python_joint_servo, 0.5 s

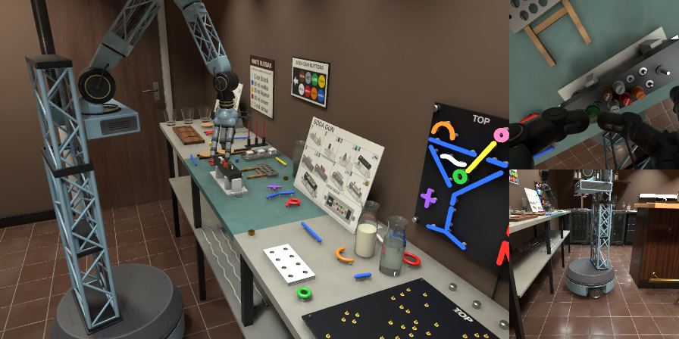R joints 11 33 -25 127 31 27 78, 490 -269 1047, 0 1 -100, -75 -66 0, 8, tips 0 -17 158, 30 99 175, 0 14 160, -30 108 170. Torso joints 680. Base. Camera -292 -1566 1554, 54 76 -37, 81 -58 0
arm.servo_j([0.184, 0.570, -0.442, 2.211, 0.545, 0.472, 1.356])
arm.gripper.move(0.008)
arm.move_thumb(0.000, -0.017, 0.158)
arm.move_index(0.030, 0.099, 0.175)
arm.move_middle(0.000, 0.014, 0.160)
arm.move_ring(-0.030, 0.108, 0.170)
torso.move(0.680)
base.move(0.000, 0.000, 0.000)

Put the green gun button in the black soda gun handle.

arm.servo_j([0.304, 0.658, -0.448, 2.164, 0.656, 0.455, 1.398])
arm.gripper.move(0.000)
arm.move_thumb(0.000, -0.014, 0.156)
arm.move_middle(0.000, 0.008, 0.158)
